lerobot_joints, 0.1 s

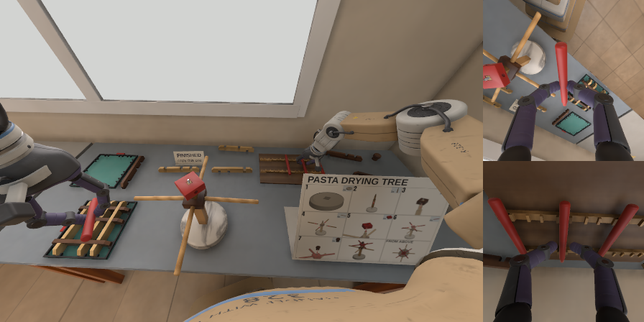R joints 87 45 -121 64 -42 -3 44, 528 -482 41, 35 -12 -93, 33 94 0, 19, tips 0 -18 146, 0 18 147. L joints 142 28 -110 122 -70 40 116, 308 198 337, 0 0 -100, -38 92 -1, 6, tips 0 12 145, 0 -11 146. Torso joints 522. Base. Camera 98 -25 613, 67 -21 -72, -29 -96 0
{"right_j1.pos": 87.1, "right_j2.pos": 45.0, "right_j3.pos": -121.2, "right_j4.pos": 63.9, "right_j5.pos": -41.6, "right_j6.pos": -3.2, "right_j7.pos": 43.7, "right_grip.pos": 15, "right_thumb_x.pos": 0.0, "right_thumb_y.pos": -18.4, "right_thumb_z.pos": 146.2, "right_index_x.pos": 0.0, "right_index_y.pos": 17.7, "right_index_z.pos": 146.5, "left_j1.pos": 142.2, "left_j2.pos": 27.9, "left_j3.pos": -110.4, "left_j4.pos": 121.8, "left_j5.pos": -69.7, "left_j6.pos": 40.2, "left_j7.pos": 115.6, "left_grip.pos": 5, "left_thumb_x.pos": 0.0, "left_thumb_y.pos": 11.9, "left_thumb_z.pos": 145.3, "left_index_x.pos": 0.0, "left_index_y.pos": -11.0, "left_index_z.pos": 146.1, "t1.pos": 521.5, "forward.pos": 0.0, "left.pos": 0.0, "turn_left.pos": 0.0}

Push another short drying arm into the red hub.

{"right_j1.pos": 85.6, "right_j2.pos": 44.3, "right_j3.pos": -121.1, "right_j4.pos": 62.6, "right_j5.pos": -40.3, "right_j6.pos": -3.3, "right_j7.pos": 43.5, "right_grip.pos": 16, "right_thumb_x.pos": 0.0, "right_thumb_y.pos": -18.6, "right_thumb_z.pos": 146.3, "right_index_x.pos": 0.0, "right_index_y.pos": 18.2, "right_index_z.pos": 146.7, "left_j1.pos": 142.2, "left_j2.pos": 27.9, "left_j3.pos": -110.4, "left_j4.pos": 121.8, "left_j5.pos": -69.7, "left_j6.pos": 40.2, "left_j7.pos": 115.6, "left_grip.pos": 0, "left_thumb_x.pos": 0.0, "left_thumb_y.pos": -6.0, "left_thumb_z.pos": 136.3, "left_index_x.pos": 0.0, "left_index_y.pos": 15.7, "left_index_z.pos": 131.4, "t1.pos": 521.5, "forward.pos": 0.0, "left.pos": 0.0, "turn_left.pos": 0.0}
